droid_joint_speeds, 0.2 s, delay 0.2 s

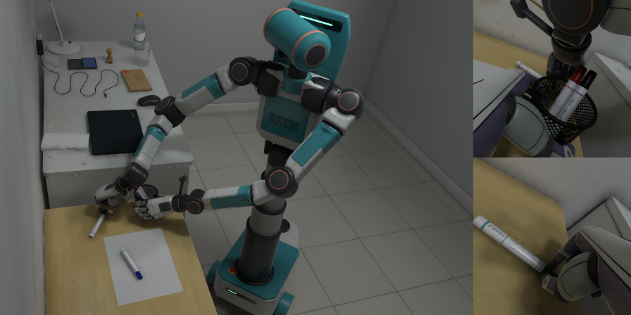R joints 19 48 -33 81 13 -77 95, 474 -485 17, 0 0 -100, 31 -95 0, 0, tips 16 43 121, 15 66 122, 6 36 83, -8 29 70, -17 31 61. L joints 46 -13 -97 49 42 1 79, 376 -378 56, -37 -79 -50, -91 42 0, 78, tips 15 -4 122, 21 -100 120, 4 -93 123, -12 -93 120, -28 -92 103. Torso joints 432. Camera 1488 369 1267, -76 -28 -59, -44 89 13

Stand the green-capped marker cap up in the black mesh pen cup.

[0.08, 0.14, 0.08, 0.36, 0.15, -0.42, -0.16, 1.00, 0.000, 0.000, 0.000, 0.000, 0.000, 0.000, 0.000, 0.003, -0.006, 0.000, -0.002, -0.006, -0.004, 0.001, -0.008, 0.00, 0.00, -0.01, -0.01, 0.01, 0.01, 0.01, 0.32, 0.000, 0.000, 0.000, 0.000, 0.000, 0.000, 0.000, 0.000, 0.000, 0.000, 0.000, 0.000, 0.000, 0.000, 0.000, 0.000]
